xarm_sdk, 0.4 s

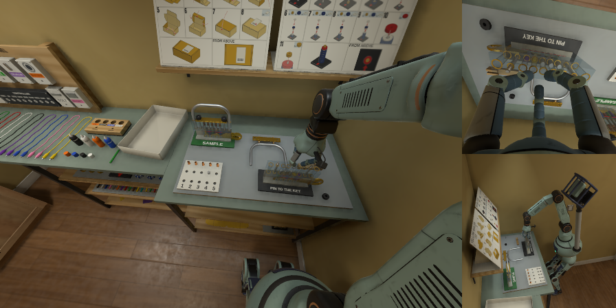R 398 -3 183, 1 0 -100, 37 93 0, 22, tips 0 -19 146, 16 9 147, -16 10 147. Base. Camera 45 218 665, 60 6 -80, 10 -100 0
arm.set_servo_cartesian([398.1, -2.7, 183.2, 180.0, 0.7, 158.5])
arm.set_gripper_position(129)
arm.move_thumb(0.0, -19.1, 146.4)
arm.move_index(16.0, 9.2, 146.6)
arm.move_middle(-16.2, 9.7, 146.5)
base.move(0.0, 0.0, 0.0)

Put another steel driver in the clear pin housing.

arm.set_servo_cartesian([463.0, -65.9, 166.6, 180.0, 0.6, 158.5])
arm.set_gripper_position(131)
arm.move_thumb(0.0, -19.2, 146.4)
arm.move_index(16.0, 9.1, 146.6)
arm.move_middle(-16.2, 9.9, 146.6)
base.move(0.0, 0.1, 0.0)
